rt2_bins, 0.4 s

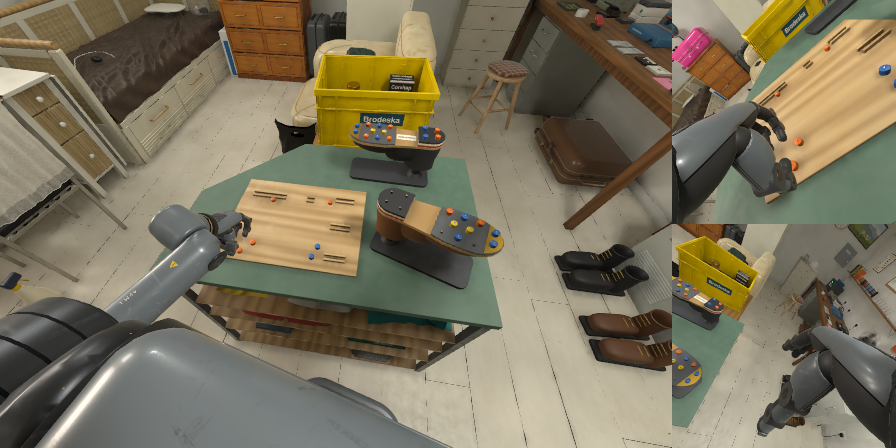R 505 -335 1282, 0 0 -100, 100 0 0, 96, tips 17 -13 122, 29 106 123, 6 107 125, -18 107 121. L 383 403 790, 0 0 -100, -98 -20 0, 14, tips 17 -25 107, 26 -67 109, 6 -44 75, -13 -40 67. Base. Head 21 53. Camera 119 27 1367, 57 22 -79, 36 -93 0

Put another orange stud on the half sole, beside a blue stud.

0 128 128 128 128 128 128 0 128 128 128 128 128 128 128 128 128 128 128 128 123 138 108 127 128 130 218 128 128 128 128 128 128 128 128 128 128 128 128 128 128 128 128 128
